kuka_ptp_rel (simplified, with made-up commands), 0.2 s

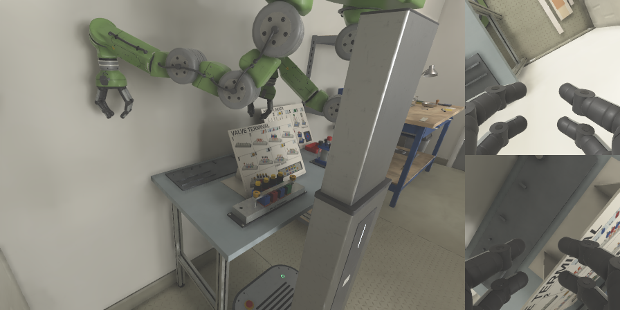R joints -27 -48 84 93 110 149 -75, 392 -77 308, 30 0 -95, -77 -59 -24, 30, tips 19 -23 146, 18 23 147, -18 23 146, -18 -23 147. L joints 30 33 62 16 123 144 -28, 560 479 343, 0 -1 -100, 51 86 0, 30, tips 19 23 147, 18 -23 147, -18 -23 146, -18 23 147. Torso joints 823. Base. Camera -329 688 551, 69 -60 -40, -64 -77 4

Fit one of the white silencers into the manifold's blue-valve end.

R: PTP_REL {A1 8.10, A2 12.44, A3 -5.17, A4 -8.15, A5 3.18, A6 -0.28, A7 6.56}
R: GRIP(30.2)
L: PTP_REL {A1 0.02, A2 -0.09, A3 0.13, A4 0.00, A5 -0.02, A6 0.05, A7 -0.05}
L: GRIP(29.2)
